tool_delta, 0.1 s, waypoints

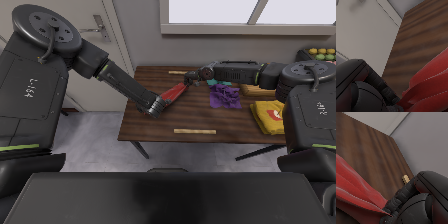R 117 505 513, -7 99 8, -66 -10 74, 0, tips 13 30 104, 17 42 105, 3 43 106, -11 38 102, -24 40 92. L -112 504 331, -7 99 8, 62 11 -77, 0, tips 12 -30 104, 14 -42 105, 3 -42 105, -11 -39 102, -23 -39 92. Base. Head 0 58. Camera 1334, 0 85 53, 100 0 0

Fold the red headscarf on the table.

R499549464489499500501t502518493i499489496m501496497r500500500l500500500 L500451464511500500500t503482493i502511496m501505497r500499500l500499500 B500500500 E500500
